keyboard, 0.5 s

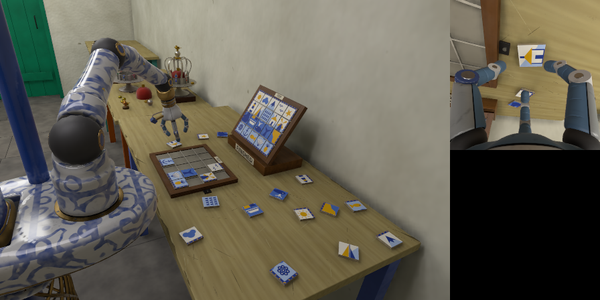R -194 564 1211, 17 97 14, -22 -10 97, 72, tips 0 -44 147, 38 22 147, -38 22 147. Base. Camera 626, 2 47 88, 100 -4 0

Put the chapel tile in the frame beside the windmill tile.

> f7 w13 q1 l1
